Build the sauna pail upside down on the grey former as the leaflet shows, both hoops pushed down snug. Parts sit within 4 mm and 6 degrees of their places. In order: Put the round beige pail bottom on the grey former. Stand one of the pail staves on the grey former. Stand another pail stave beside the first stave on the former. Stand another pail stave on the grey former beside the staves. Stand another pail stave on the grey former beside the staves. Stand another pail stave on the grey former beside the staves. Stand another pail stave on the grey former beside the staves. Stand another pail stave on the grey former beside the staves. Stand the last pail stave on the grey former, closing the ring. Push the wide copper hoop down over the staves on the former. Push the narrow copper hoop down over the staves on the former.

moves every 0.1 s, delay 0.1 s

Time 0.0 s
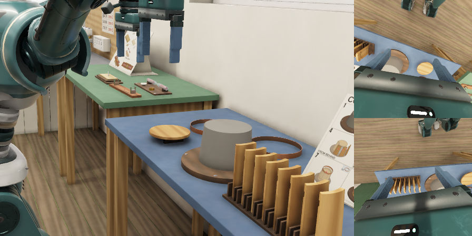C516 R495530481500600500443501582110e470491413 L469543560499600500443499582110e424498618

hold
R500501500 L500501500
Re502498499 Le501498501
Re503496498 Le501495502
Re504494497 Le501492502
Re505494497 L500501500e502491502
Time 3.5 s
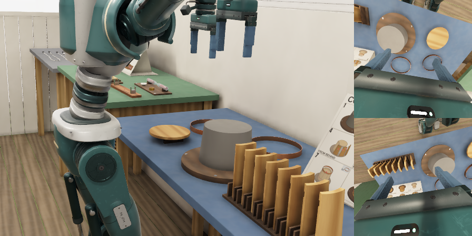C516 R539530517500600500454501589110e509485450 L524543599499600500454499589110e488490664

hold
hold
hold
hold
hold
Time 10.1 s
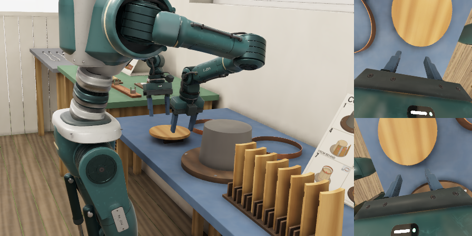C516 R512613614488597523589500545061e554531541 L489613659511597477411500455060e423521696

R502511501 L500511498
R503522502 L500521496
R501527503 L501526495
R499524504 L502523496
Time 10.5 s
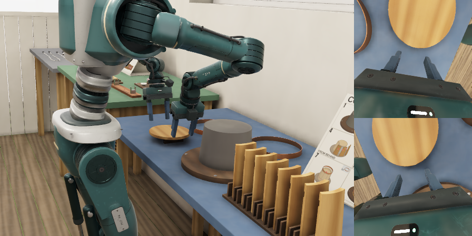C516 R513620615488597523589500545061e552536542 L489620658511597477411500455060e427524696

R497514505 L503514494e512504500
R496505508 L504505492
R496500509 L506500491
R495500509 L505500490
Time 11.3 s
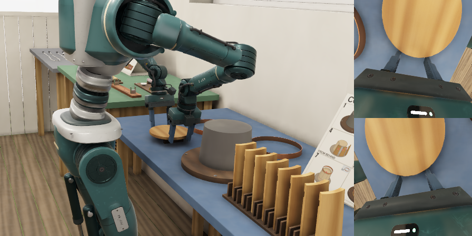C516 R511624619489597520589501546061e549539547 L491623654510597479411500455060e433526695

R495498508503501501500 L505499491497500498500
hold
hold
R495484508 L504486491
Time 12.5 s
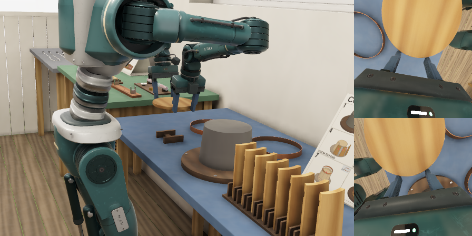C516 R515592612491598520590499543061e557519537 L497591647509597480409500458061e431515696

R521490463504505503500 L537491446496504498500
R522496462504505502500 L539497444496504498500
R523498462503505502500e503495445 L539499443496504497500
R523499462503505502500e499495444 L539499442495503497500
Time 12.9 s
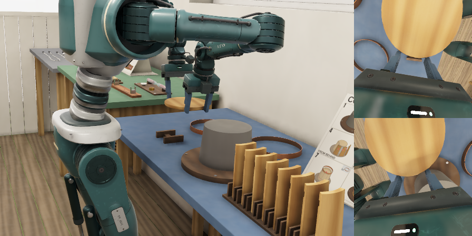C516 R527590592492597521593500538062e560516514 L510590629507598480407499464061e456516692

R522499462504505502500e494495444 L539498442495503497500
R522499462504505502500 L538498441495504497500
R523498463504505501500 L538497441495503497500
R523499463504505501500 L538498441495503497500
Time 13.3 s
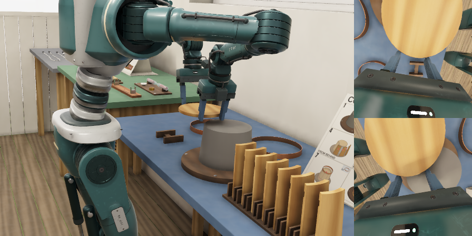C516 R536591575493598521595500532062e557514496 L522590613506598480405499469061e473517684

R523499465505505501500 L537498442495503497500
R518499473505505501500 L531498449494502497500e533504466
R512498483 L523497458494501498500e524503472
R505497495504502501500 L515496471e513503484
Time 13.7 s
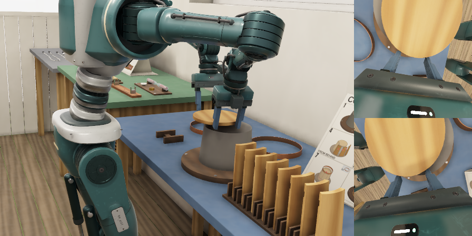C516 R547591556494597522596500527062e546514472 L534591595504598479403499475061e491519666

R501498504 L509497479e506504492
L506498484495499497500e502504497
R496498510504501501500
L503497485
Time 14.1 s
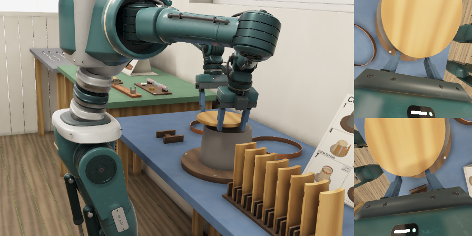C516 R548591554494598521597500526062e545514471 L536591594505598479403499476061e492519665

hold
hold
hold
R503500515 L510499490
R509503519 L516502494
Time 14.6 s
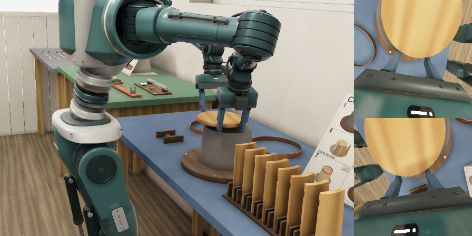C516 R549591554494598521597500526062e545515471 L537591594505598479403500476061e493519664

R510505520 L517505495
R507507518 L514507493
R502507514 L509507490
R498507512 L505507487
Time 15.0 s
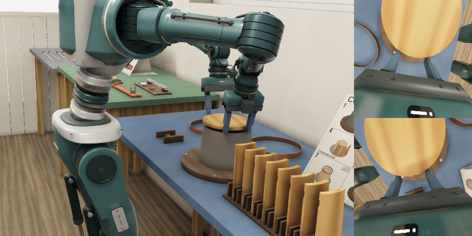C516 R553595557494598521597500526062e548516475 L542594596505598479403500476061e493522663

R496504511 L503504487
hold
hold
R499497502 L501497496
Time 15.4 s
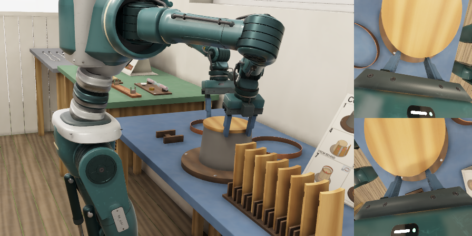C516 R553596557494597521597501526062e548516475 L542596596505598479403500476061e493523663

R501493494 L498493505
R503480487e487492480 L496480513
R504467483501498500496e484487478 L494467519e492491512
R503465480499487500500 L489464527e479479525
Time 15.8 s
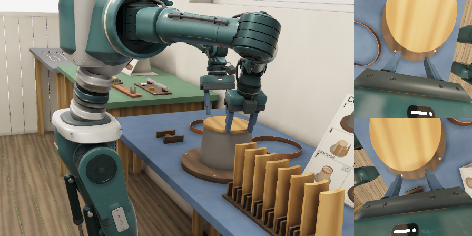C516 R554589552493597525596500527057e543513468 L540588600507597476403500475060e489520669

R500474476496475499494 L481470536
R499486473495463498500 L476481544
R498497471494455498495 L471492547
R499502470493452497500 L470497549
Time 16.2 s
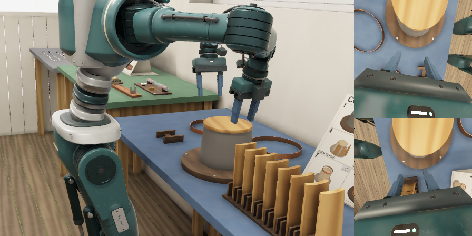C516 R554582541486598513573501568046e539512464 L531579617507596475403501475060e474514682

R500503471494452495495e497497497 L470497549
R500502471495452494500 L469497549
R501502471496452493495 L469497548501500501500
R501503472497452493500 L469497548
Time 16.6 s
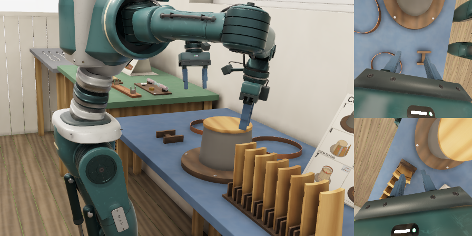C516 R554582529491600496513505599036e536512461 L519578638507596475403500475060e454513693

R502502475498454493500 L471497546
R502501480499462494500 L476498538
R501501486500473495500 L483499527
R501501492500485497500 L491499515
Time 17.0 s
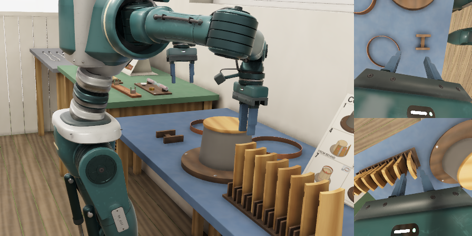C516 R554583521503600492460508591036e529514455 L509577653507596475403501475060e437514696

R501501497500494499497 L497500506
Le502496499
R500500500
hold
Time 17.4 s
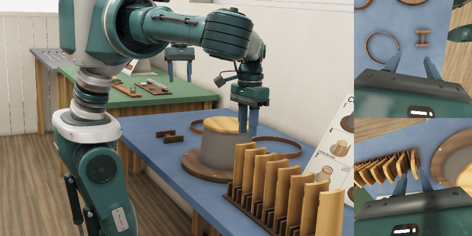C516 R555583520504600492455509589033e528514454 L508577655507597475403500475060e436513696

hold
hold
R500511500
R501521500
R501524500
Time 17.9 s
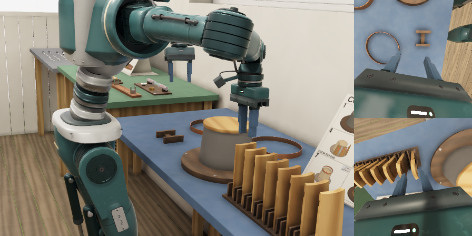C516 R555586520504600492455509589033e529514455 L508577655507597475403500475060e436513696

R500520499
R499512499
R500504500
hold
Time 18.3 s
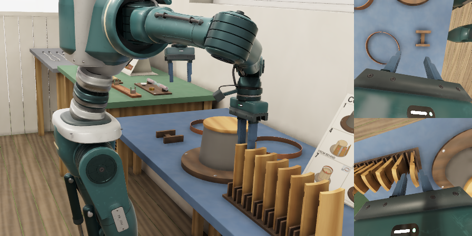C516 R555593519504600492455509589033e530515456 L508577655507597475403500475060e436513696

R500499500500500500467
hold
R500500500
hold
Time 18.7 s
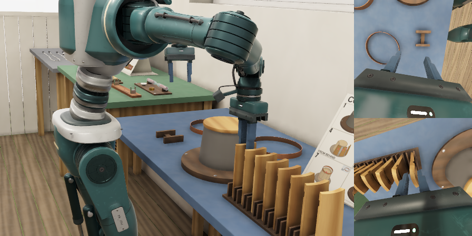C516 R555593519504600492455509589015e530515455 L508577655507597475403500475060e436513696

hold
hold
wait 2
R500488500
R500474501
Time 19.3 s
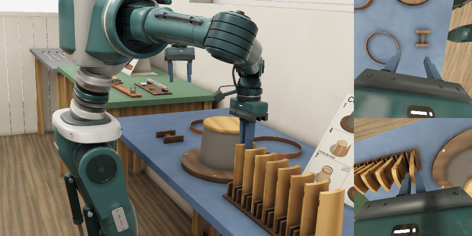C516 R555593519504600492455509589012e530515455 L508577655507597475403500475060e436513696

R501464503
R502464508
R506478524e521490518 Le500500499
R510495541e538488536
